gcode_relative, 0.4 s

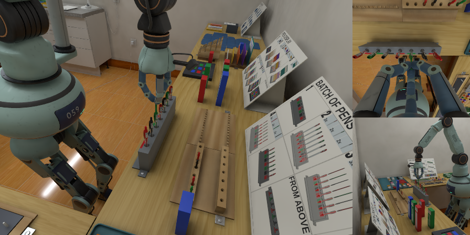R 402 -30 975, 0 0 -100, -50 -86 0, 0, tips 0 -7 146, 6 4 146, -9 4 146. Base. Camera 548 -459 1270, -15 77 -62, 97 24 6

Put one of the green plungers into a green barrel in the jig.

G91 G1 X0.0 Y0.5 Z-11.0
